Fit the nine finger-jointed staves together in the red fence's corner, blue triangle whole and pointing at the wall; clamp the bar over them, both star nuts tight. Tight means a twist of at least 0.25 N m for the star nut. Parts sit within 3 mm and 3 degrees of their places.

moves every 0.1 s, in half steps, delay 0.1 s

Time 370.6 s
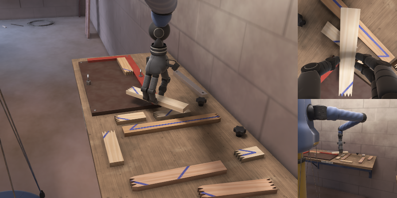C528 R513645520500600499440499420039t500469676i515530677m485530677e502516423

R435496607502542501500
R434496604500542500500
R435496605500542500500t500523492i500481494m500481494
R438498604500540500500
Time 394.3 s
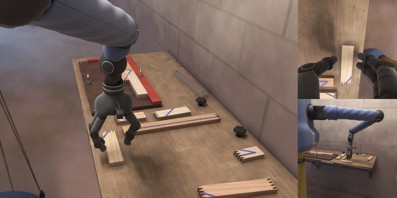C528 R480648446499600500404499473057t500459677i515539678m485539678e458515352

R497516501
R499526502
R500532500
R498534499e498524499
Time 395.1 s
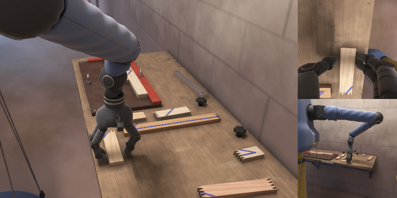C528 R481659446499600500404499473057t500459677i515539678m485539678e461520354

hold
hold
Rt500509500i500492500m500492500
Rt500504500i500498500m500498500
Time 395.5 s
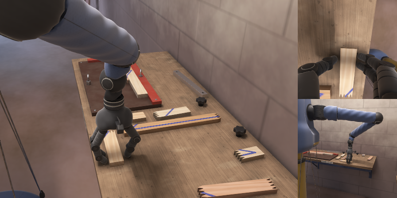C528 R481660446499600500404499473056t500460677i515539678m485539678e461521354

Rt500514497i500490498m500490498
Rt500526492i500482495m500481495
Rt500532488i500475493m500475493
Rm500477493
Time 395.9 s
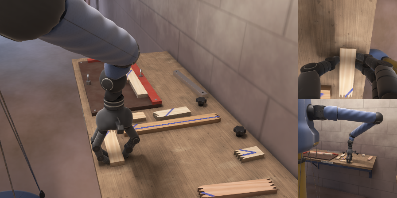C528 R481661446499600500404500473040t500469675i515531677m485532677e461521354

R496490501t500529489i500477493m500476493
R496476501
R498454506t500528489m500477493
R499432515
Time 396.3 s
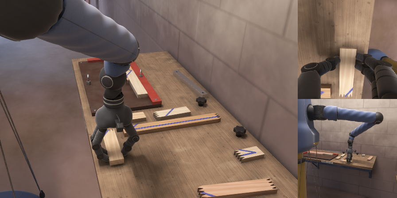C528 R480658446499600500404499473038t500470675i515530677m485531677e460520354

R503432541
R508448578t500527490i500478494m500478493e556486553
R512472609e588486584
R514486623500498500500e592492603
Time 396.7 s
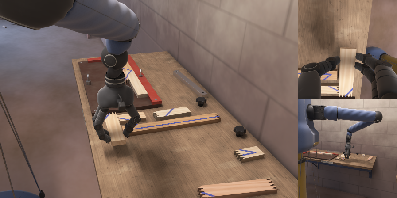C528 R482646458499600500404500473038t500469675i515530677m485531677e465517358

R510494621e585498606
R510496621
R510494621t500526491i500479494m500479494
R509496623500498500500
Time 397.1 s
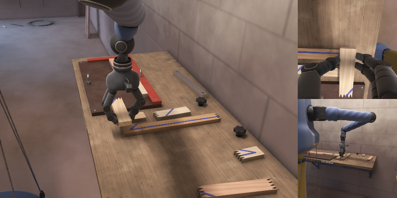C528 R485645484499600500404499473038t500469675i515530677m485531677e485516382

R509498623t500525491
R511496624e550502616
R511496620e541500611
R513496620e535502611
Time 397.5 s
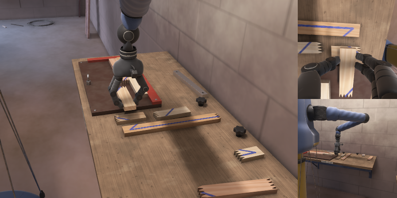C528 R488645510499600499404499472039t500469675i515530677m485531677e498517409

R509500611t500524491i500480494m500480494e526510597
R508500596e519508582
R504508571
R501516542
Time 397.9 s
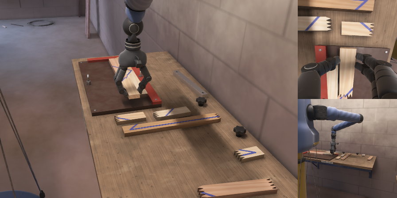C528 R490646532499600499404498472039t500469675i515530677m485531677e505517433

R500512519503498499500
hold
R497498501
hold
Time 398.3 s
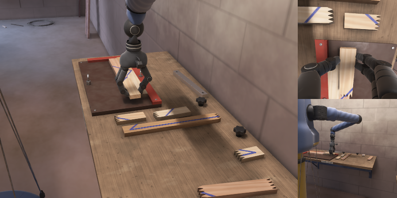C528 R490649536499600500404499471039t500469675i515530677m485531677e505520439

hold
R497504501500502500500
R497514501
R496522501500502500500
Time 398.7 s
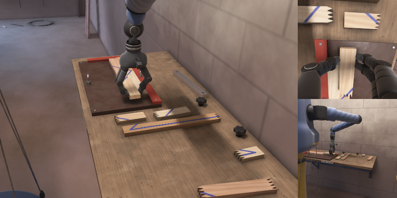C528 R490650536499600500404499472039t500469675i515530677m485531677e506520439

R496524501
R498522499
R500516500
R501508503
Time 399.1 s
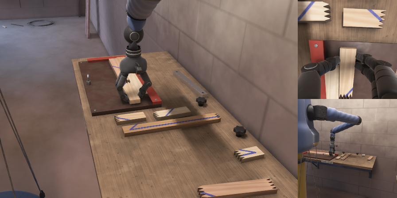C528 R490655536499600500404499472039t500469675i515530677m485531677e505524440

R501500503
hold
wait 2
Rt500512497i500490498m500490498
R499496502t500501500i500499500m500499500
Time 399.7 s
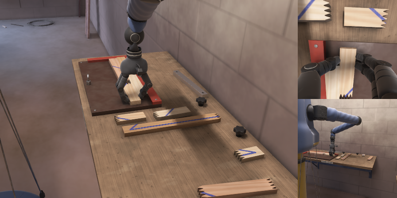C528 R491656537499600500404499472040t500469676i515531678m485532678e505525440

Rt500499500i500501500m500501500
R499494497t500497500i500502500m500502500
R504494480t500497500i500503500m500503500
R511492460501498498500t500494500i500506500m500505500
R513494449t500494500m500505500e491490444
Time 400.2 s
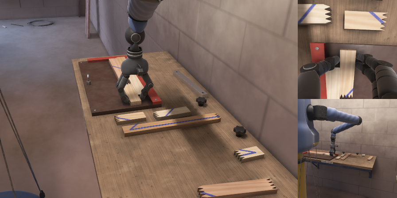C528 R492655534499600500404499472046t500465676i515534678m485535678e505524438

R511496449e491490446
R498498457t500498501
R481498462t500499501i500501500
R462496475
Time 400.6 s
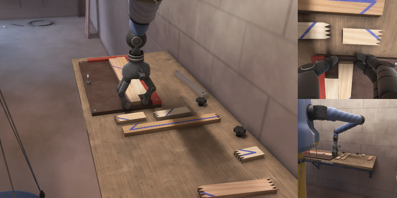C528 R493655523500600501404500471056t500460676i515538678m485539678e503522427

R451496488
R458498507
R469498523
R478498539e509500541
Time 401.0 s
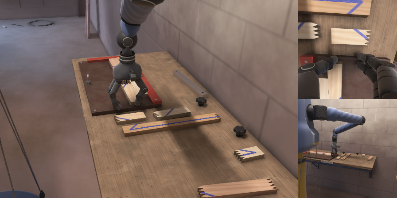C528 R485655522500600501404500471056t500460677i515539678m485539678e503523425

R484498549
R484498554
R484498549
R488496536
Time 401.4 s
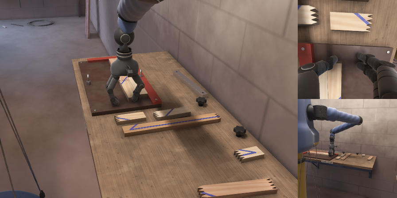C528 R482655532499600500404500471056t500460677i515539678m485539678e505524435

R495496521
R498498512
R500496506t500499500
R503494497
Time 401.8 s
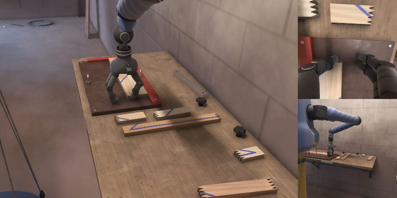C528 R481655535499600500404500472055t500461677i515539678m485539678e505525441

R505486485
R504466482t500498500
R502448488t500499500
R505448497e499466489
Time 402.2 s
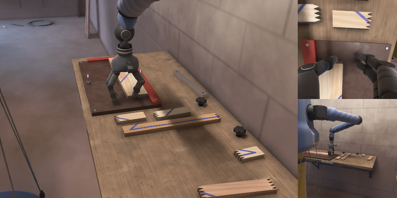C528 R482650533499600501404500471057t500459677i515539678m485539678e505523437

R508462503
R505480504t500501500
R501492503
hold
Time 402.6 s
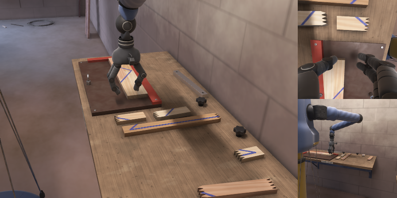C528 R484644533500600501404500471057t500459677i515539678m485539678e505517436

hold
R508496496500508500500
R519496494500520500500
R538496487500534500500
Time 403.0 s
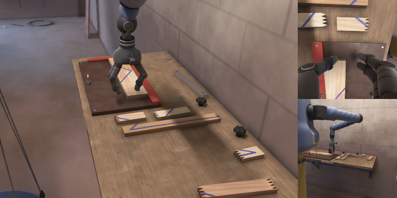C528 R486644532499600501402500478056t500460677i515539678m485539678e505517434

R554496482500548500500
R568492480500558500500
R575492477500566500500e492502466
R578492475500568500500e493502470
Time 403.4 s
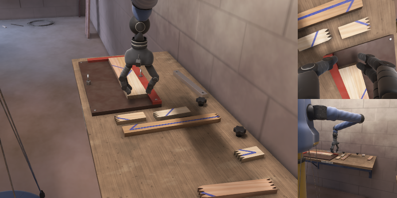C528 R498643529499600501401499513056t500460677i515539678m485539678e504518429

R580492476499568497500e494506475
R580490476499568497500e494508479
R580490476500570500500e494508479
R578494475500570500500e495510484
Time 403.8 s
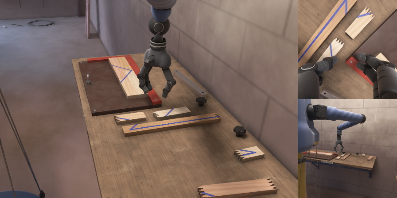C528 R516642523499600501420499561056t500460677i515539678m485539678e502518423

R578498475501566498500e496510486
R568508479501558498500
R554522482501550498500
R533526490499532497500
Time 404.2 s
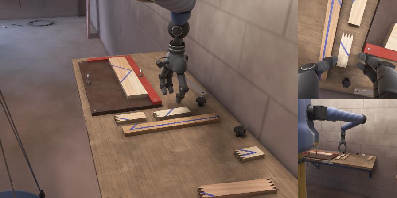C528 R532643518499600502457498590056t500460677i515539678m485539678e502520420

R514528496499514497500
R502516501
hold
hold
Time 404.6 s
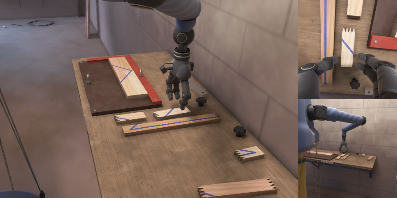C528 R536649517500600501466499594056t500460677i515539678m485539678e501524421

hold
hold
R497504503
R497514503
R495524503
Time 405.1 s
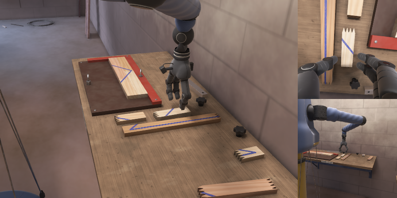C528 R536649517500600502466499594056t500460677i515539678m485539678e502524421

R496530501
R497534501
R497532501e499518508
R497524501e499512504
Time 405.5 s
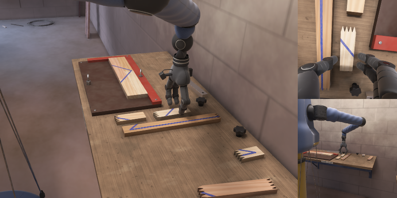C528 R536656518500600501466499594056t500460677i515539678m485539678e502528422

R498516499e498510499
R496510499e499512502
Re499506502
hold
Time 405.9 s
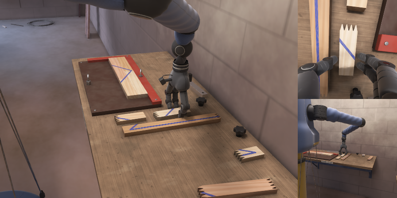C528 R536660517500600502466499594056t500460677i515539678m485539678e502530423

hold
Rt500504500i500496500m500496500
Rt500511500i500489500m500489500
Rt500508498i500494499m500494499
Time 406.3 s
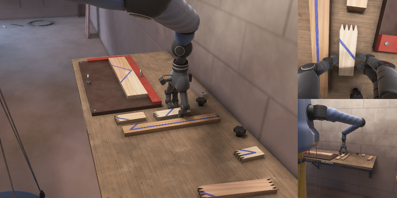C528 R536660517500600501466499594055t500460677i515538678m485538678e502530423

Rt500519495i500486497m500486497
Rt500529489i500479493m500478493
Rt500529489i500477493m500476493
R497492501i500477493
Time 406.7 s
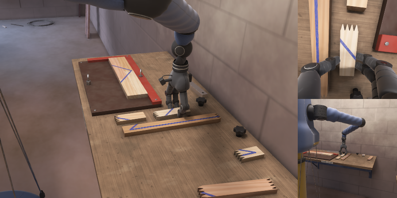C528 R536661517500600502466499594039t500470675i515531677m485531677e502530423

R497480501t500527490
R495464503t500526490m500478493
R489442507t500526491i500479494
R476428515e501466492
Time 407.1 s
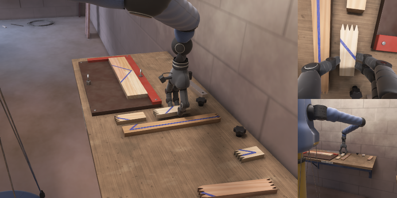C528 R535657518500600502466499594039t500470676i515531677m485531677e501528422

R442438533t500525491i500480494m500479494e505474510
R410464554500496500500e507492523
R400484572499488502500t500524491m500480494e511506548
R401494581499478502500t500524492e514510566
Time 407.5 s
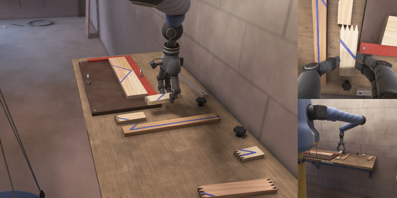C528 R524646524501600502465498594039t500470676i515531677m485531677e502523423

R408496592499466502500t500523492e515508581
R414498594500456500500e514504589
R415496598500452500500i500481495e514488604
R416496599500452500500e511468618
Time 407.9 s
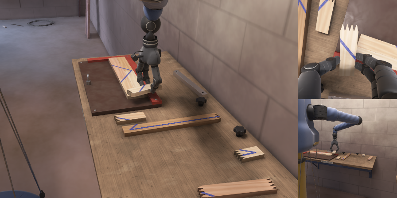C528 R505645543500600502444499583039t500469676i515531677m485531677e505524440

R418496599499452502500e506472616
R418496599499450502500
R419496597500450500500
R417498597500450500500
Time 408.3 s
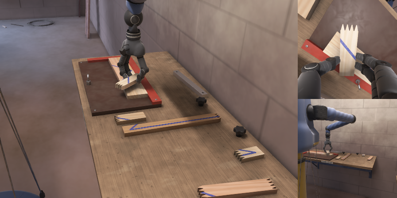C528 R487645564499600501418499557039t500469676i515531678m485531677e507519465

R416496599502450501500e484502611
R416496599502452501500e478494615
R416496599500452500500
R416496599500450500500
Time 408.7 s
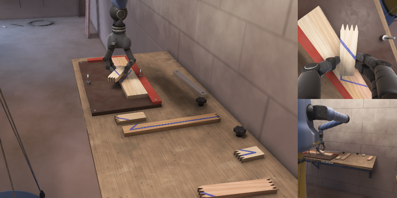C528 R470645585499600501403499524039t500469676i515531678m485531677e503518490

R418496599502450501500
R420498600502454501500e456496614
R425498604500460500500e449498616
R437496607500466500500e444500610
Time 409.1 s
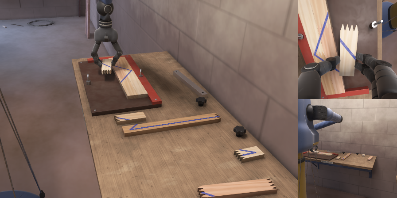C528 R453645606498600500401499487039t500469676i515531678m485531677e495518515

R454500599500480500500
R473500586503492499500
R484516556
R494516532
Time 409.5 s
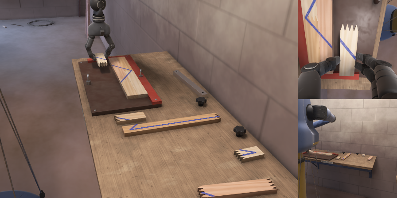C528 R442646629498600499404498471039t500469676i515531678m485531677e482519538

R499512510
hold
R498498499
Rt500522493m500481495
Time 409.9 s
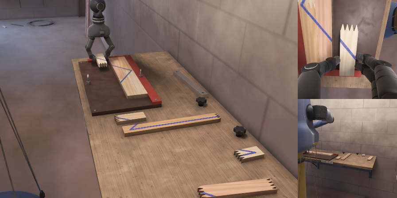C528 R442648631499600500404499471039t500469676i515531678m485531677e481521539

hold
R498506499
R498514499
R496522499
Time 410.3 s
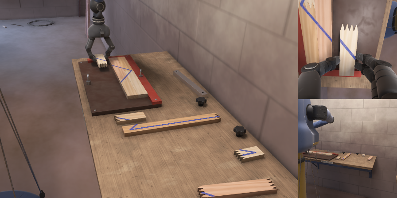C528 R442649631499600500404499471039t500469676i515530678m485531678e481521539

R498524499498500499500t500522493i500483495m500482495
R498524499t500521493
R498518499m500483495
hold
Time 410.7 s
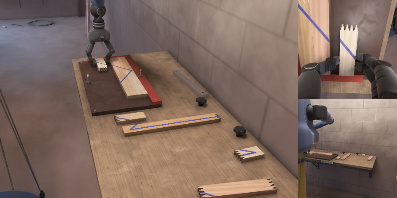C528 R442655631499600499404499471039t500469676i515530678m485531678e480525540

R498500499
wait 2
Rt500511497i500491498m500491498
R498496499t500501500i500499500m500499500
Rt500499500i500501500m500501500
R498496499501500498500t500498500i500503500m500503500
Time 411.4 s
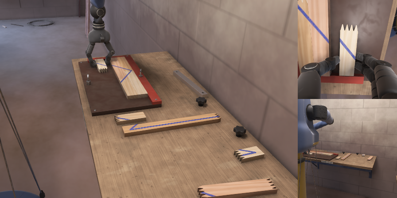C528 R442655631499600499404499471041t500467676i515531678m485531678e480525540

R497492501505500485500t500497500i500504500m500504500
R499486502510500470500t500494500i500506500m500506500
R501484503512500464500t500494500
R507486504510500465500i500504500e476470534
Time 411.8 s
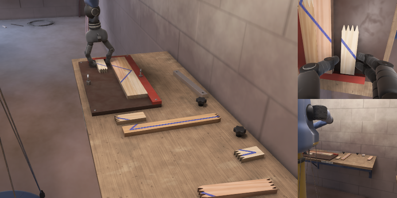C528 R443654631513599504405514471051t500463676i515536678m485536678e479523542

R519492506505500479500
R528496510m500501500
R531498508
R525498506
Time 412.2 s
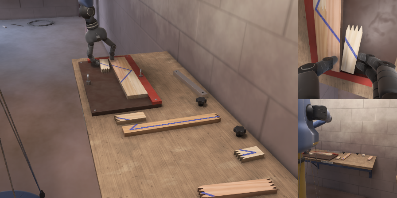C528 R448653633525596508408526472056t500460676i515539678m485538678e476519546

R517498506
R508496503
R492494499
R479488495i500496500m500496500
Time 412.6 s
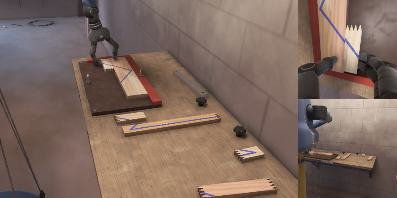C528 R451652634525597508408526472060t500460676i515542678m485542678e477518545

R477468494500500500500
R485450495499500504500i500499500m500499500
R492450497498500506500
R498462499497500508500
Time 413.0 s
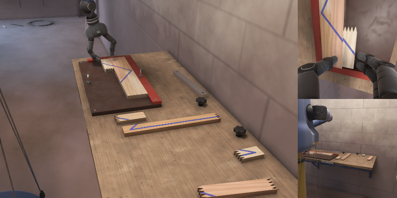C528 R447645633523597508407525472056t500460676i515539678m485539678e478515544

R498480499
hold
hold
hold
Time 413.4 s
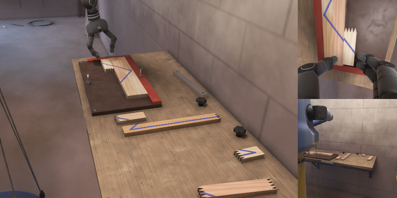C528 R447642633521598507407522472056t500460676i515539678m485539678e479513543

R506498487500504500500e509494492
R516498472500506500500e515496480
R529496451499510502500
R541496429499516502500
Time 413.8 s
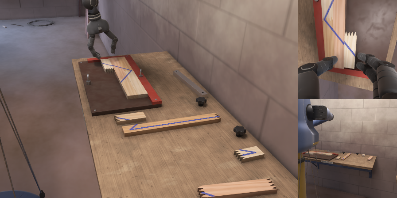C528 R450642629521598506406522475056t500460676i515539678m485539678e480511541

R553498410499520502500
R560498398499522502500
R563496393499524504500
R563496393499524504500
